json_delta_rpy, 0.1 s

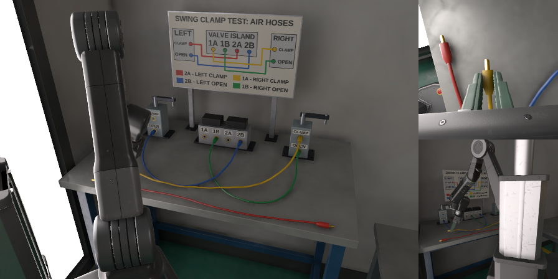R 186 473 899, -22 36 -91, 86 52 0, 14. Base. Camera -45 -547 1562, 43 76 -49, 86 -50 -2

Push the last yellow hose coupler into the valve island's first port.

{"arm": {"position": {"x": 13.2, "y": -4.4, "z": 9.5}, "rotation": {"roll": 0.0, "pitch": 0.0, "yaw": -4.0}, "grip": 0.00}}
